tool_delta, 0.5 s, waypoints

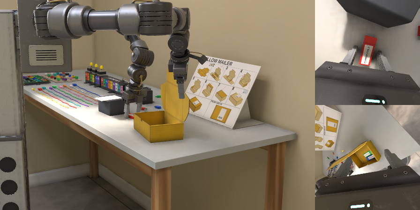R 95 358 1808, 10 90 43, -10 44 -89, 96. L -115 580 2246, -12 98 15, 77 -1 64, 58. Base. Camera 595, 0 23 97, 100 -1 0

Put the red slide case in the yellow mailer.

R500500500 L500500500500500500469 B500500500
